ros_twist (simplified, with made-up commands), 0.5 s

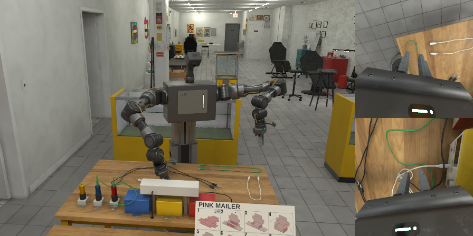R 571 -266 92, -13 39 -91, 98 -11 -19, 23. L 423 392 204, 10 10 -99, 71 -70 0, 23. Base. Camera 2046 -579 943, -93 23 -30, 24 97 0

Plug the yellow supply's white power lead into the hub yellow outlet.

right_twist: {linear: {x: -0.017, y: -0.008, z: -0.001}, angular: {x: -0.03, y: -0.06, z: 0.72}}
right_gripper: {position: 0.023}
left_twist: {linear: {x: 0.000, y: 0.000, z: 0.000}, angular: {x: 0.00, y: 0.00, z: 0.00}}
left_gripper: {position: 0.023}
cmd_vel: {linear: {x: 0.000, y: 0.000}, angular: {z: 0.000}}
